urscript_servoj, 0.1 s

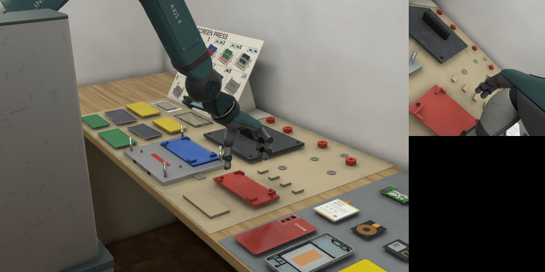R joints 90 42 113 -12 0, 73 -556 88, 0 -1 -100, 0 -100 1, 84, tips 15 -3 125, 21 97 126, 4 96 125. Torso joints 689. Base. Camera -799 80 568, 80 -48 -36, -53 -85 -3
servoj([1.5736, 0.7278, 1.9682, -0.2127, 0.0006])
rq_move(32)
set_thumb([0.015, -0.003, 0.125])
set_index([0.021, 0.097, 0.126])
set_middle([0.004, 0.096, 0.125])
set_torso([0.689])
set_base([0.000, 0.000, 0.0000])

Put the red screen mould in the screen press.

servoj([1.5734, 0.7446, 1.9629, -0.2241, 0.0009])
rq_move(33)
set_thumb([0.015, -0.003, 0.124])
set_base([0.000, 0.000, -0.0003])
